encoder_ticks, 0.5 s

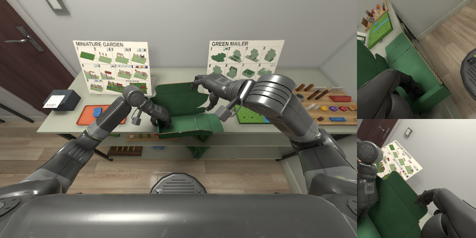R joints 47 42 -36 143 43 -82 38, 391 -87 1052, 31 20 -93, 77 52 37, 83, tips 15 -2 124, 24 96 125, 6 96 125, -10 41 66, -22 39 59. L joints 37 30 -41 106 66 -86 -37, 396 93 838, -1 12 -99, -6 99 13, 31, tips 15 -24 124, 24 -70 126, 6 -70 125, -10 -40 66, -21 -39 60. Torso joints 304. Base. Head 0 55. Camera 79 -1 1382, 55 0 -84, 0 -100 0
2583,2524,1633,3669,2536,1115,2478,83,15,-2,124,24,96,125,6,96,125,-10,41,66,-22,39,59,2467,2389,1576,3249,2793,1064,1632,31,15,-24,124,24,-70,126,6,-70,125,-10,-40,66,-21,-39,60,304,0,0,2048,2048,2674

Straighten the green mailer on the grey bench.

2519,2616,1678,3635,2652,1259,2348,82,15,-2,124,24,96,125,6,95,125,-10,41,67,-21,39,59,2469,2408,1600,3288,2813,1051,1669,51,15,-12,124,24,-82,126,6,-82,125,-10,-40,66,-21,-39,60,304,0,0,2048,2048,2673
